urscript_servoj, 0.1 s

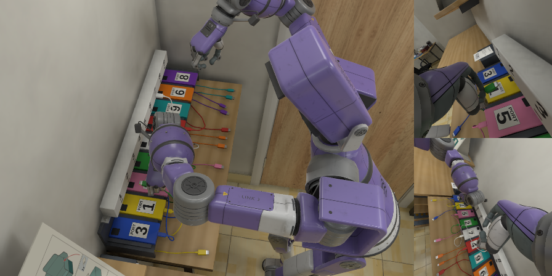R joints 123 71 -67 114 109 -84 5, 398 -225 1264, -1 0 -100, 70 71 -1, 4, tips 18 33 107, 18 61 108, 6 44 74, -10 40 66. L joints 110 6 -105 75 79 -109 166, 517 52 997, 14 0 -99, 10 -100 2, 0, tips 17 -38 106, 19 -52 108, 7 -45 63, -11 -43 56. Torso joints 487. Base. Camera 256 595 2078, 10 -57 -82, -98 -17 0
servoj([2.1534, 1.2376, -1.1686, 1.9971, 1.9048, -1.4733, 0.0806]) # right
rq_move(243) # right
set_thumb([0.018, 0.033, 0.107]) # right
set_index([0.018, 0.061, 0.108]) # right
set_middle([0.006, 0.044, 0.074]) # right
set_ring([-0.010, 0.040, 0.066]) # right
servoj([1.9192, 0.1039, -1.8409, 1.3176, 1.3802, -1.8953, 2.9032]) # left
rq_move(255) # left
set_thumb([0.017, -0.038, 0.106]) # left
set_index([0.019, -0.052, 0.108]) # left
set_middle([0.007, -0.045, 0.063]) # left
set_ring([-0.011, -0.043, 0.056]) # left
set_torso([0.487])
set_base([0.000, 0.000, 0.0000])

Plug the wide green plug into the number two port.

rq_move(244) # right
set_thumb([0.017, 0.033, 0.107]) # right
set_index([0.018, 0.062, 0.107]) # right
set_middle([0.006, 0.043, 0.074]) # right
servoj([1.9151, 0.0965, -1.8389, 1.2954, 1.3799, -1.8957, 2.9013]) # left
set_thumb([0.019, -0.049, 0.101]) # left
set_index([0.021, -0.041, 0.102]) # left
set_base([0.000, 0.000, -0.0001])
